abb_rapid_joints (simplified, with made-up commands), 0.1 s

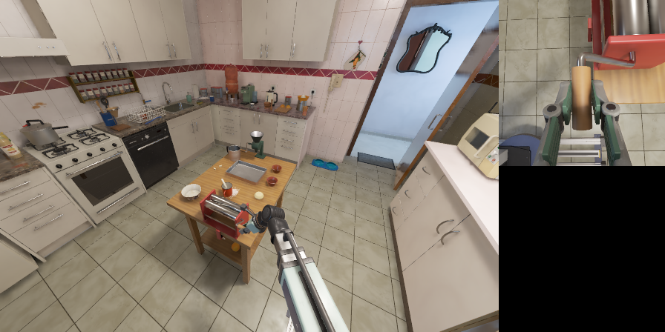R joints -40 87 19 45 31 -66 -58, 447 470 191, -2 60 -80, 100 1 -2, 22. Torso joints 686. Base. Camera 31 213 913, 72 39 -58, 48 -88 0
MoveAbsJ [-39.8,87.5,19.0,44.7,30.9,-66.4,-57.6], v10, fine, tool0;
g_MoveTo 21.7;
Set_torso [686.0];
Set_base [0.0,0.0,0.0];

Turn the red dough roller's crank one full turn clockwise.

MoveAbsJ [-36.8,90.7,34.8,60.2,31.0,-69.4,-58.7], v800, fine, tool0;
g_MoveTo 0.4;
Set_base [0.1,0.0,0.0];
